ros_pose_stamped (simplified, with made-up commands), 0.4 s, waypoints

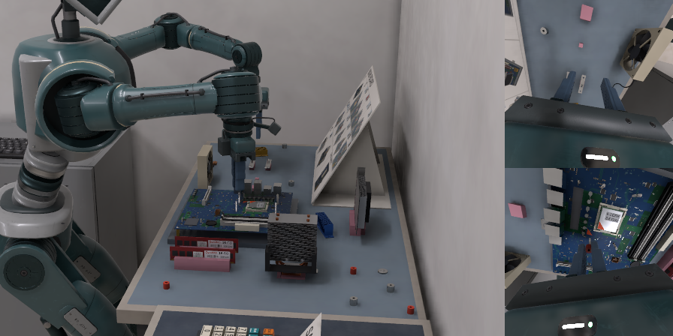R 386 -60 80, 0 1 -100, 14 -99 -1, 11. L 453 189 124, 1 1 -100, -96 28 0, 48. Base. Camera 101 -1721 708, 18 93 -33, 98 -19 0
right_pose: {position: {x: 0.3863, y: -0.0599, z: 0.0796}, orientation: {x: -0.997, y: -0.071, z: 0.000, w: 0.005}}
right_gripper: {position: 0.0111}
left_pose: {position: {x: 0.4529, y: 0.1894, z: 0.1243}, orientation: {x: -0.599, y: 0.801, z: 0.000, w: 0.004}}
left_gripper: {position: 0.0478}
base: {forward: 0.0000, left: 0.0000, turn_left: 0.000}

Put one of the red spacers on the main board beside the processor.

right_pose: {position: {x: 0.3880, y: -0.0617, z: 0.0736}, orientation: {x: -0.997, y: -0.071, z: 0.001, w: 0.000}}
right_gripper: {position: 0.0000}
left_pose: {position: {x: 0.4532, y: 0.1896, z: 0.1241}, orientation: {x: -0.599, y: 0.801, z: 0.000, w: 0.004}}
base: {forward: -0.0001, left: -0.0001, turn_left: 0.000}
